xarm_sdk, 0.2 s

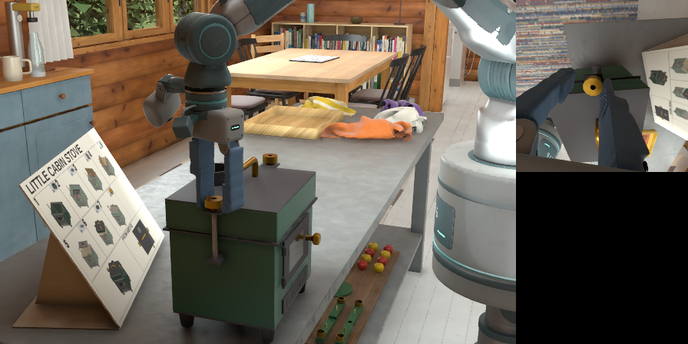R 612 330 255, 1 0 -100, 79 -62 1, 44. Base. Camera 479 1291 590, 5 -96 -29, -100 -5 0
arm.set_servo_cartesian([611.7, 330.4, 255.0, 179.6, -0.2, 51.9])
arm.set_gripper_position(413)
base.move(0.0, 0.0, 0.0)

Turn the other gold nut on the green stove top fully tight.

arm.set_servo_cartesian([609.0, 327.2, 288.0, 179.9, -0.5, 53.9])
base.move(0.2, 0.0, 0.0)
